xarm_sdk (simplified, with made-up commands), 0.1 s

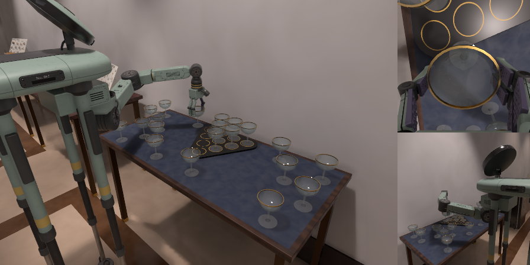R 787 -30 146, 0 0 -100, -100 -9 0, 87. Base. Camera -243 -1039 714, 64 63 -44, 69 -73 -3
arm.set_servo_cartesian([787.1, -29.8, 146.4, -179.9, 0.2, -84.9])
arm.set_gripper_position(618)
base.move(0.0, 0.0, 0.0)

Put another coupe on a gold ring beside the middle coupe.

arm.set_servo_cartesian([781.6, -70.1, 145.4, -179.9, 0.2, -76.9])
arm.set_gripper_position(561)
base.move(-0.1, -0.1, 0.0)
